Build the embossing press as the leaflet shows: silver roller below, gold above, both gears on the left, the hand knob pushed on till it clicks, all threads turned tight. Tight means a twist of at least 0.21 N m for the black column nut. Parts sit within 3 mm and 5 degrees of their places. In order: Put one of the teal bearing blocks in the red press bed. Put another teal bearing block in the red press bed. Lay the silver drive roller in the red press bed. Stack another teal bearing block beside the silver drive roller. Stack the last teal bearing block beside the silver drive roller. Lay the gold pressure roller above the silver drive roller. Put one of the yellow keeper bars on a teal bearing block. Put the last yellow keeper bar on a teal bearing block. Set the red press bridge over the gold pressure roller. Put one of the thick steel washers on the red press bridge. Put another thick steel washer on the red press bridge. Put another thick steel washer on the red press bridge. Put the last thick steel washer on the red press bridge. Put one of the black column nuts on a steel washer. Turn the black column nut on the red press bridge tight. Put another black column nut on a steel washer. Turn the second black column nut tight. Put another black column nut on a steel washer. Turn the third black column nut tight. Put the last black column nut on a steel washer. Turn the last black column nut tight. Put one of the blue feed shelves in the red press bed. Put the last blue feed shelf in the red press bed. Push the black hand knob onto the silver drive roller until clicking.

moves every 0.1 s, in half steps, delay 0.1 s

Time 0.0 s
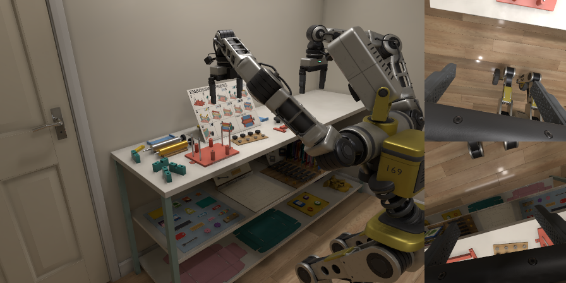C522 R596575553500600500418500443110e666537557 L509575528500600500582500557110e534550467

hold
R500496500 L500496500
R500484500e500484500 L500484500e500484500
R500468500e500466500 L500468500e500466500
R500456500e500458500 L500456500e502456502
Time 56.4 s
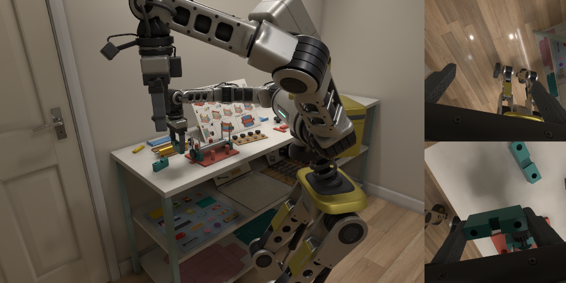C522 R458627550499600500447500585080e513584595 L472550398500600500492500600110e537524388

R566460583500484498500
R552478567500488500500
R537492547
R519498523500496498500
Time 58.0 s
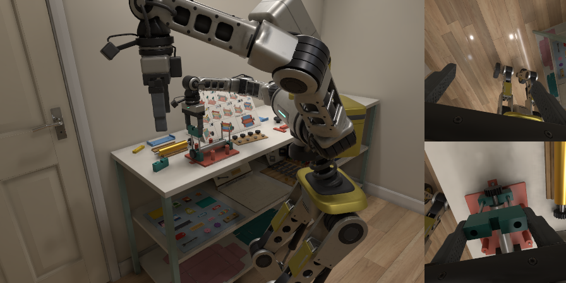C522 R474620570500600500436500577080e533579608 L472550398500600500492500600110e537524388

R500510500
R500510500
R500510500
R500508500
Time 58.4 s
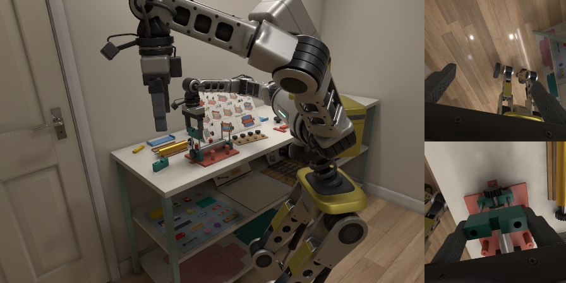C522 R473623570500600500436500577080e534580609 L472550398500600500492500600110e537524388

R498506500500498500500
R498504500
R498504498500502500500
R500502496500504502500
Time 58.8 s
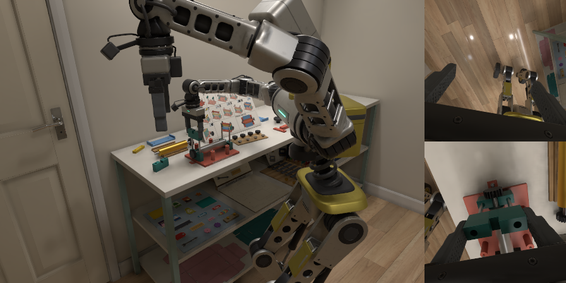C522 R473624570500600500436500577080e534580609 L472550398500600500492500600110e537524388

R502502498500500502500
R502504498500496500500
R502504502500498500500
R501506504500504500500
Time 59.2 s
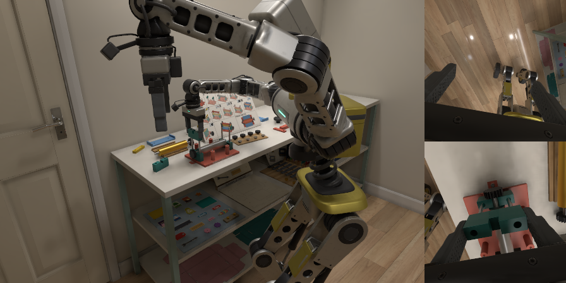C522 R474624570500600500436500576080e534580609 L472550398500600500492500600110e537524388

R500506504
R496502501500500500500
R498502500
R498502500502498500500
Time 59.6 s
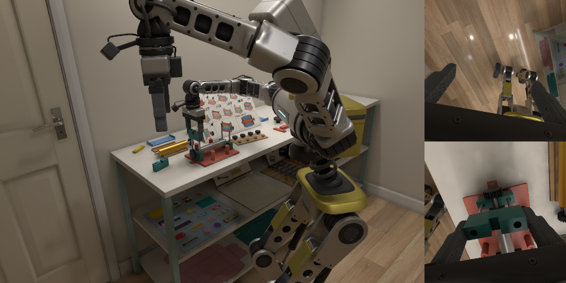C522 R474625570500600499437500577080e534580609 L472550397500600500492500600110e537524388

hold
R500500500500500500500
hold
hold
R500516500
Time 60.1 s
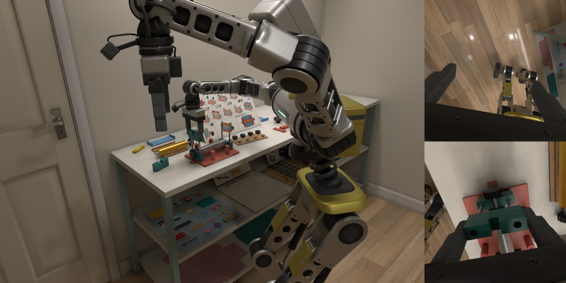C522 R474626570500600500436500577080e534580609 L472550398500600500492500600110e537524388

R500534500
R500546500
R500548500
R500540500
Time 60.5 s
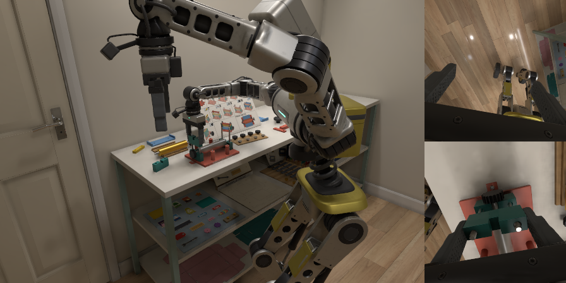C522 R474633570500600500436500577080e534582609 L472550398500600500492500600110e537524388

R500530500
R500522500
R500518500
hold
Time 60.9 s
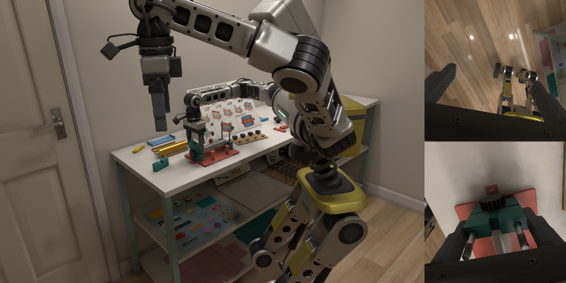C522 R474639570500600500436500577080e535583609 L472550398500600500492500600110e537524388

hold
hold
R500500500500500500515
hold
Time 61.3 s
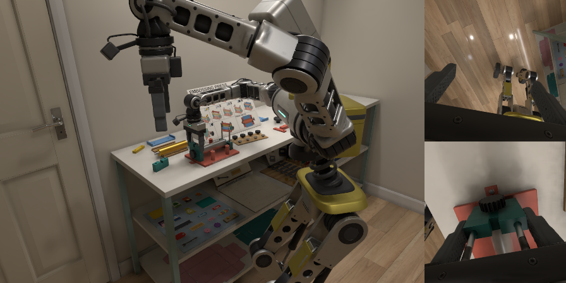C522 R474641570500600500436500577080e535583609 L472550398500600500492500600110e537524388

hold
hold
R500488500
R500468500
R498438500500502500500
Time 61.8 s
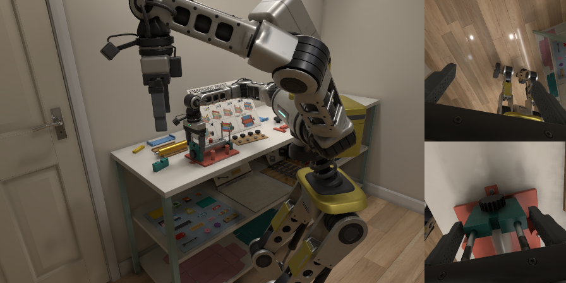C522 R474640570500600500436500577095e535583609 L472550398500600500492500600110e537524388

R498406500500506500500e492478499
R477414493500524500500e467478488
R440458483500554500500e437500470
R414502477500572498506e423514458
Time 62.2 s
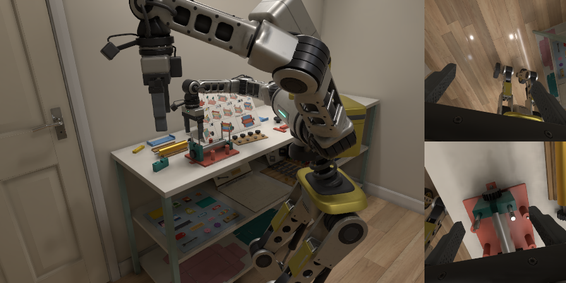C522 R473624570499600500440500580095e532579608 L472550398500600500492500600110e537524388

R412526477500578498500e427512455
R416532478502578500500e437512454
R418532478502578502500
R416536478500578502500
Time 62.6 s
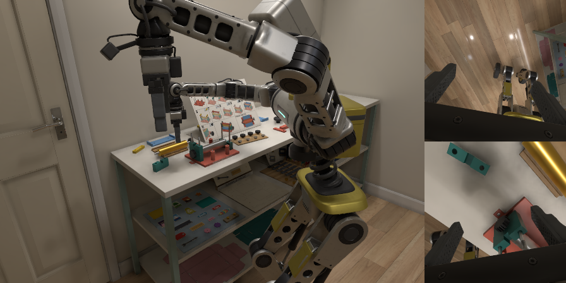C522 R453626565500600500497500600101e516582598 L472550398500600500492500600110e537524388

R412538477500578502500
R420536480502566500500
R437528484502544500500
R461518491502524502500
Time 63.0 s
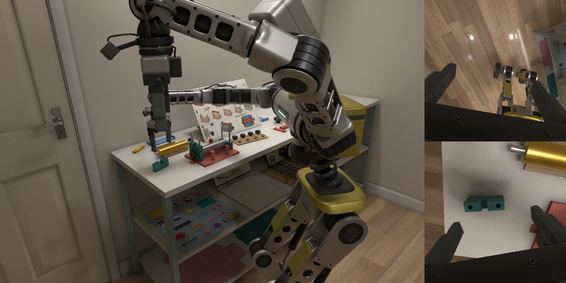C522 R435633559501600500550500586101e502585583 L472550398500600500492500600110e537524388

R482508498502510502500
hold
R500500500500500502500
hold
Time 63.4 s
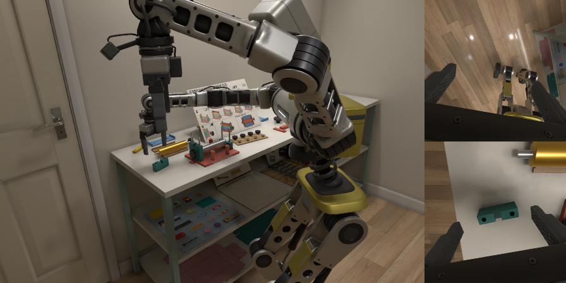C522 R430635558500600500560499580101e499585578 L472550398500600500492500600110e537524388

hold
R507514495
R515528490
R520542488
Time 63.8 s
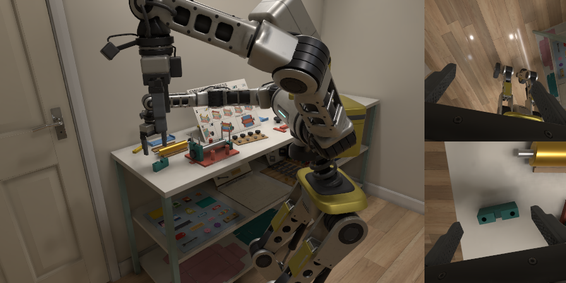C522 R430636558500600500560500580101e499586578 L472550398500600500492500600110e537524388

R518550488
R511552491
R504548497
R500538500
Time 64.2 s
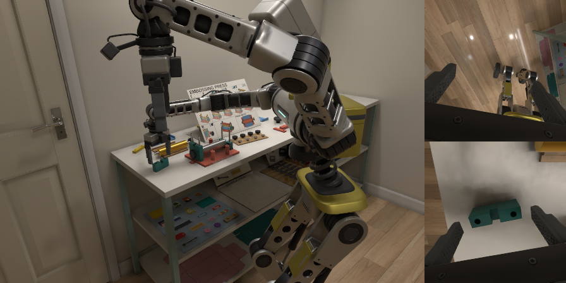C522 R434647555500600500560500580101e502590580 L472550398500600500492500600110e537524388

R500528500
R500514500
hold
hold
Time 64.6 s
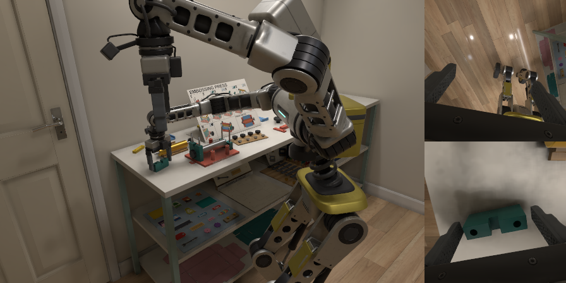C522 R434653555500600500560500580101e502593580 L472550398500600500492500600110e537524388

R500500500500500500467
hold
hold
hold
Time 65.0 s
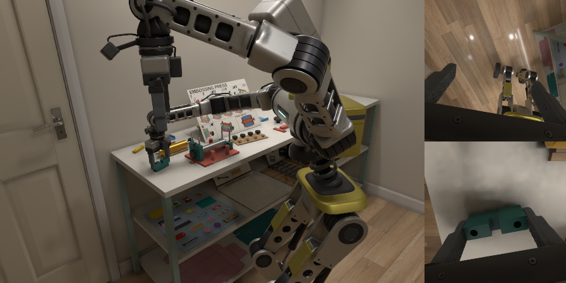C522 R434653555500600500560500580080e502593580 L472550398500600500492500600110e537524388

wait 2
R500482500
R502458500500496500500
R511430505500486500500
R524410515500476500500
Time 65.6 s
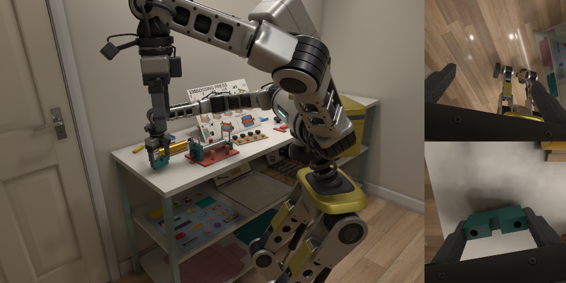C522 R434649555500600500559500581080e502591580 L472550398500600500492500600110e537524388

R539402523500468500500
R553404531500462500500
R562408536500458498500
R570414539498454498500
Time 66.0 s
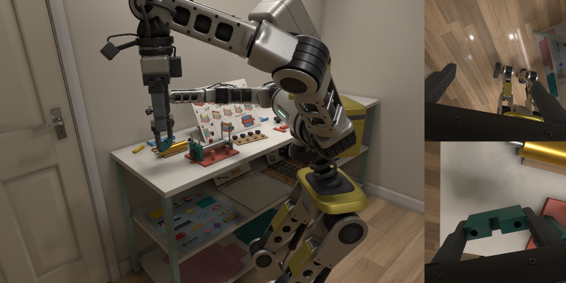C522 R442628560499600500539500592080e508584590 L472550398500600500492500600110e537524388

R581432546498452498500
R590452553500452498500
R598476556500450498500
R602496557500448498500
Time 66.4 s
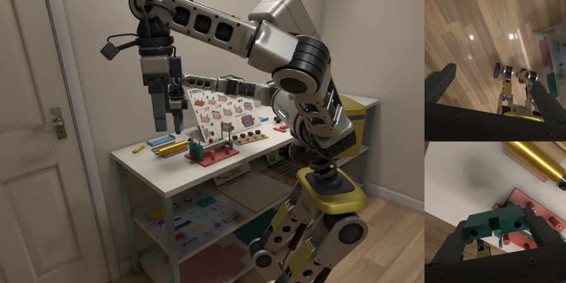C522 R459613570499600500504500600080e522578602 L472550398500600500492500600110e537524388

R604508559500450498500
R604512559500452498500
R604514559498454500500
R602514557498458500500
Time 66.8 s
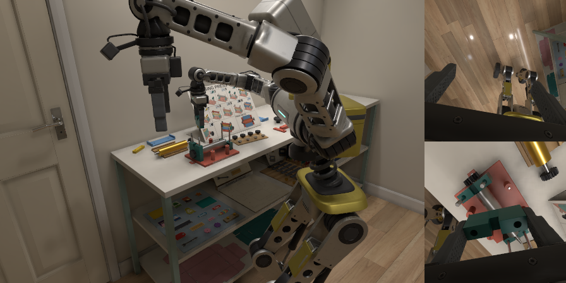C522 R482614583499600500466499594080e546576613 L472550398500600500492500600110e537524388

R596512554500464498500e619482502
R586512551500470498500e606482491
R566508538500478500500e580486488
R545504526500486498500
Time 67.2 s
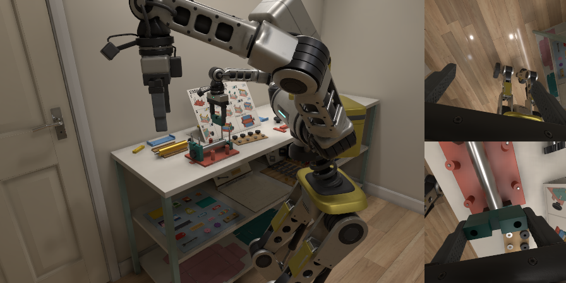C522 R503617596499600499441500581080e573571614 L472550398500600500492500600110e537524388

R523502513
R507502505500498500500
hold
hold
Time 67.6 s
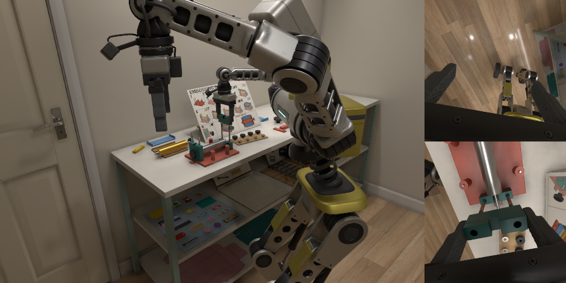C522 R509618599500600499436500577080e580569612 L472550398500600500492500600110e537524388

hold
R498504500
R500508500502500498500
R500510502
R500508500
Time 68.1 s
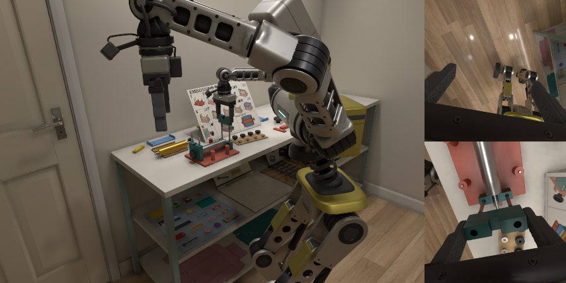C522 R509618599500600500436500577080e580569612 L472550398500600500492500600110e537524388

R500508500
R500510500
R500510500
R500508500
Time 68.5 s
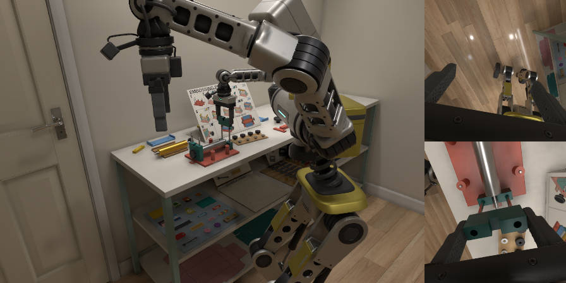C522 R509621600500600500436500577080e580569612 L472550398500600500492500600110e537524388

R500508500
R500510500
R500510500
R500508500
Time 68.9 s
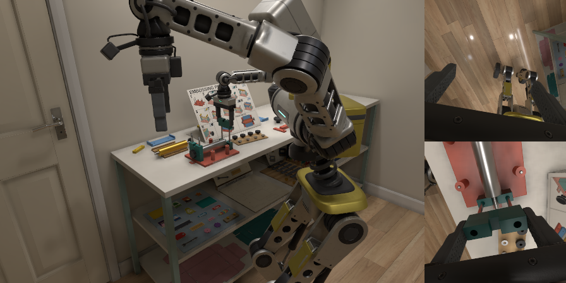C522 R509623600500600500436500577080e580569612 L472550398500600500492500600110e537524388

R498506500500498500500
R498504498
R498502498500502500500
R500502496500504502500
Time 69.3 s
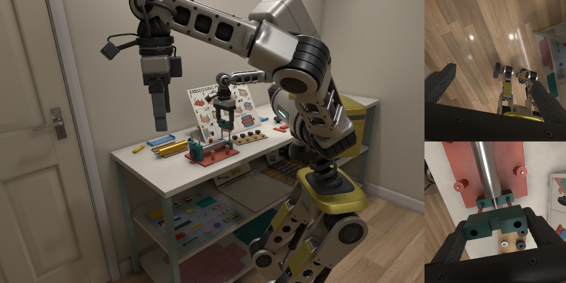C522 R509624600500600501436500576080e580569612 L472550398500600500492500600110e537524388

R502502498498500502500
R502502498498494500500
R502504502500498500500
R500504504500504500500
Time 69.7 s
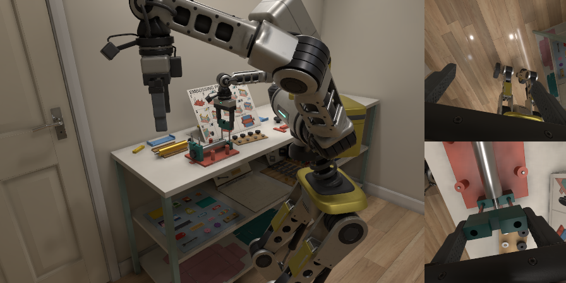C522 R509624599500600500435500576080e580569612 L472550398500600500492500600110e537524388

R498504504
R496502501500500500500
R498502500
hold
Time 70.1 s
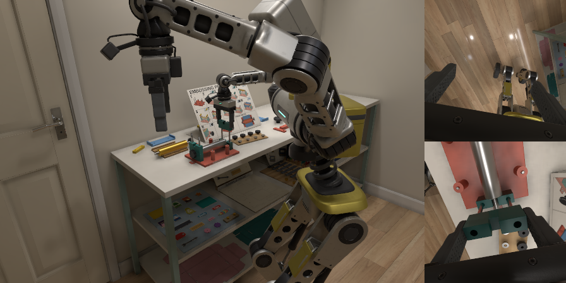C522 R509625600500600500436500577080e580569612 L472550398500600500492500600110e537524388

R500500500
R500500500
hold
hold
R500516500
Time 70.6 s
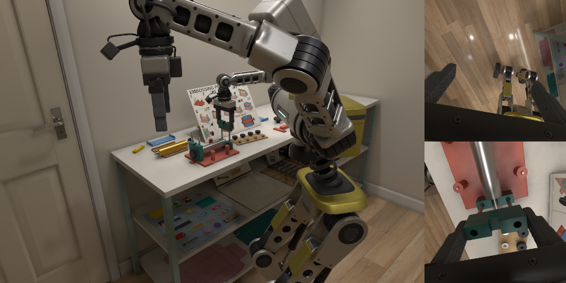C522 R509625600500600500436500577080e580569612 L472550398500600500492500600110e537524388

R500534500
R500546500
R500548500
R500540500e494506501
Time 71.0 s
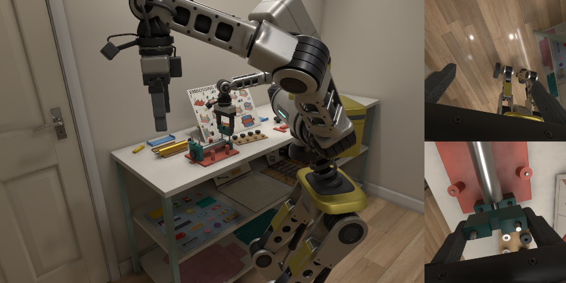C522 R509633600500600500436500577080e579568612 L472550398500600500492500600110e537524388

R500530500
R500522500
R500516500
R500510500
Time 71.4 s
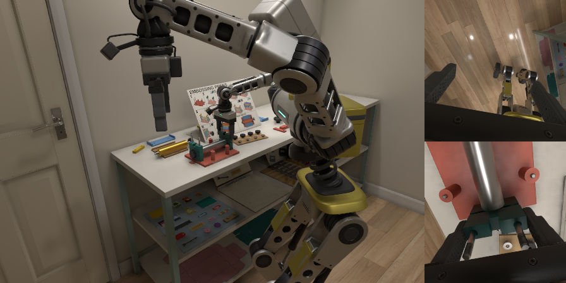C522 R509640600500600500436500577080e578569612 L472550398500600500492500600110e537524388

hold
hold
R500500500500500500515
hold
hold
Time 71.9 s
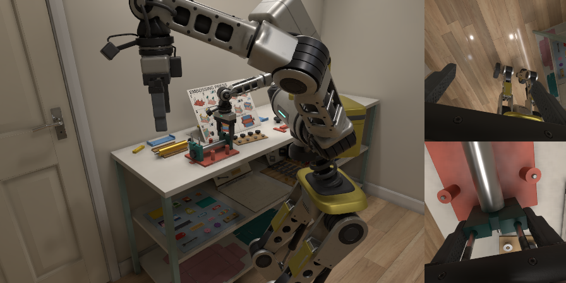C522 R509641600500600500436500577080e578569613 L472550398500600500492500600110e537524388

hold
R498496500
R500478500
R500454500
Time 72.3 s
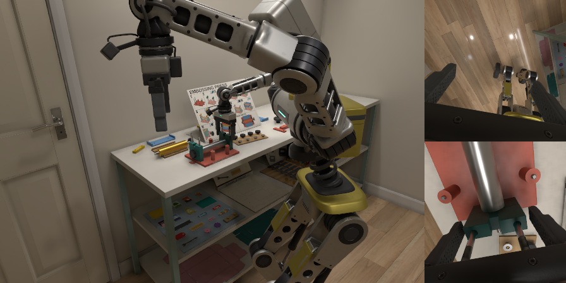C522 R509640600500600500436500577095e578569613 L472550398500600500492500600110e537524388

R500424498500504500500
R496408500500512500500
R479426504500538500500e479512505
R461456507500564498460
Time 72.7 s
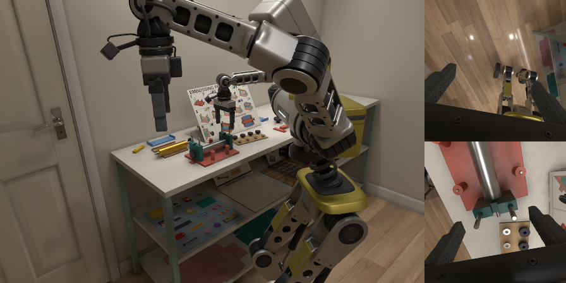C522 R508623600499600500442499582095e580568612 L472550398500600500492500600110e537524388

R449484508500576498460
R449504508500578500469
R451512508500578500500
R453512506500578500500
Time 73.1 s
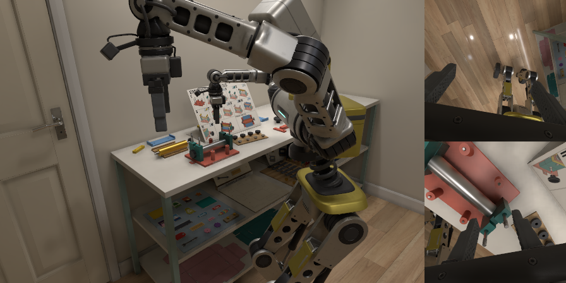C522 R497620601500600500496500600049e569571614 L472550398500600500492500600110e537524388

R453510506500578502500
R455510507502578502500
R457510507502578500500
R457510507500578500500
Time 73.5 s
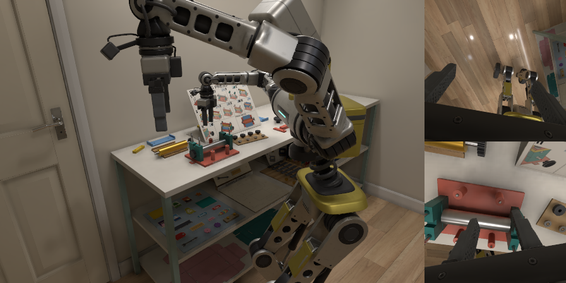C522 R487623602500600500553500585049e559573614 L472550398500600500492500600110e537524388

R457510507500578500500
R457510507500576500500
R457510507502576500500
R457508507502578500500
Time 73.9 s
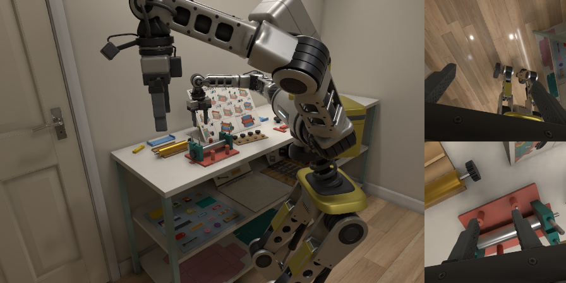C522 R479625604501600500588500547049e550576613 L472550398500600500492500600110e537524388

R455508507500578502500e461508493
R455510507500578502500e459506489
R453512506502578500500e455506486
R451512508502576500500
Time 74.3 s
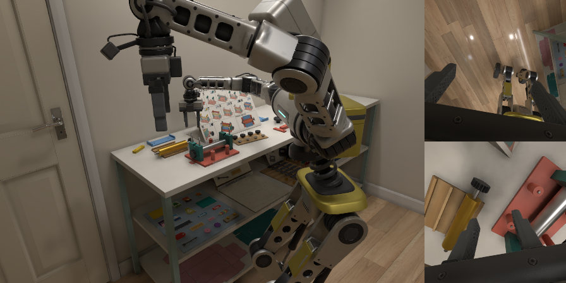C522 R468627605500600500598500482049e540578611 L472550398500600500492500600110e537524388

R445510507500576502500
R445512507500572500500
R453512506500556500500
R465508506502538502500
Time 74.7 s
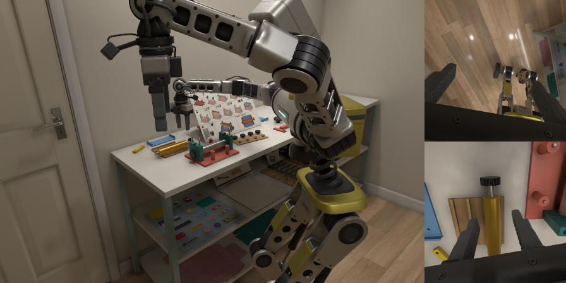C522 R456630607501600500574499433049e529581606 L472550398500600500492500600110e537524388

R481504504502520502500
hold
R500500500500500500500
hold
R498502498
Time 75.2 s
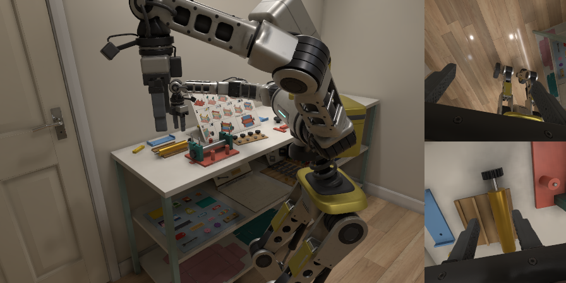C522 R452630607500600500565500424049e524581604 L472550398500600500492500600110e537524388

R489516489
R480534479
R470550468
R462562461
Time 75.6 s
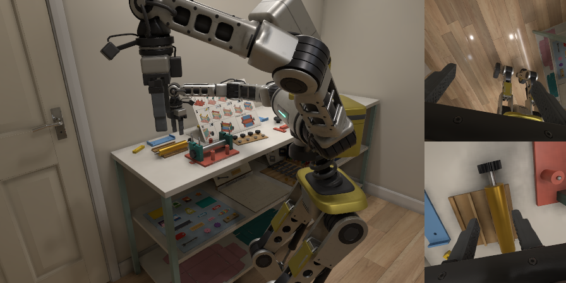C522 R449635604500600500565500424049e522583602 L472550398500600500492500600110e537524388

R472566468
R486562482
R495550495
R498536500
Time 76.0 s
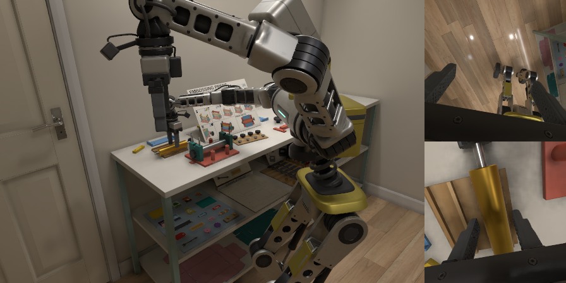C522 R444649598500600500565500424049e516588597 L472550398500600500492500600110e537524388

R500518500
hold
R500500500
hold
R500500500500500500475
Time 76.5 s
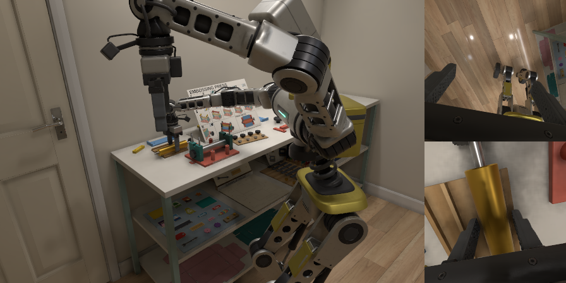C522 R444653598500600500565500424049e516590596 L472550398500600500492500600110e537524388

hold
hold
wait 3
R500480500
R500454500
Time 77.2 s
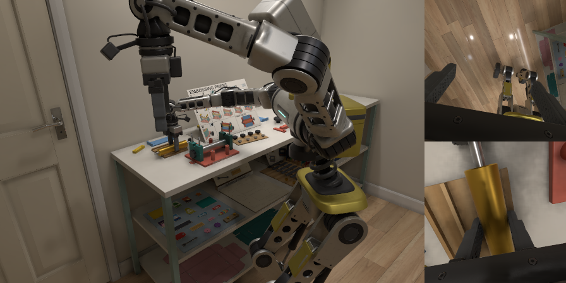C522 R444653598500600500565500424036e516590596 L472550398500600500492500600110e537524388

R498420500
R500394500
R500384500500498500500
R502390498500492500500
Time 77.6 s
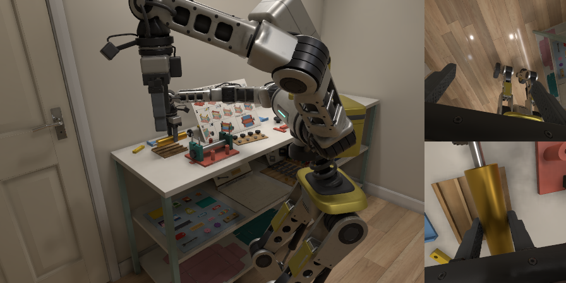C522 R444638598500600500565500424036e516585598 L471550398500600500492500600110e537524388

R509416495500470500500
R517442494500450500500
R527466491498442500500
R534480488498440500500
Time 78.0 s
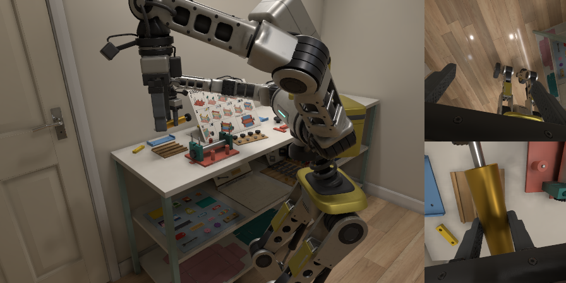C522 R445620598500600500576500435036e517579599 L471550398500600500492500600110e537524388

R536488488500440500500
R536492488500440500500
R534494488500440500500
R534494488500440500500
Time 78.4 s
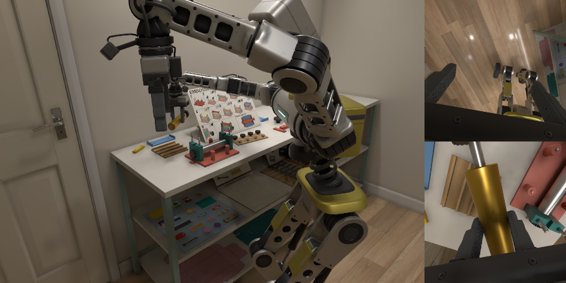C522 R454617595500600500598500482036e524578604 L472550398500600500492500600110e537524388

R531492490500440500500
R531492490500440500500
R532494488500440500500
R531494490500440500500
